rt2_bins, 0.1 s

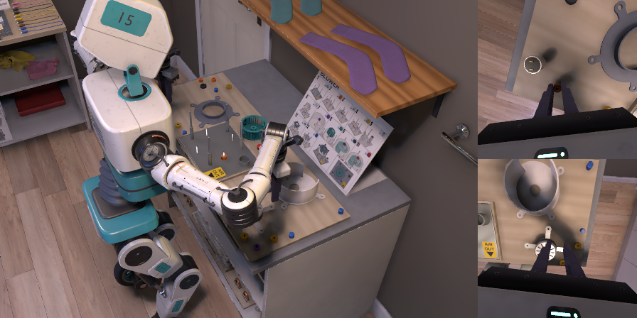R 380 -329 946, 0 0 -100, -8 -100 0, 31. L 308 440 843, 0 0 -100, 50 -86 0, 20. Base. Camera -227 -1247 2142, 34 64 -69, 89 -46 0

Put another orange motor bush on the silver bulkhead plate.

0 128 128 128 128 128 128 193 131 114 133 128 128 128 252 128 128 128
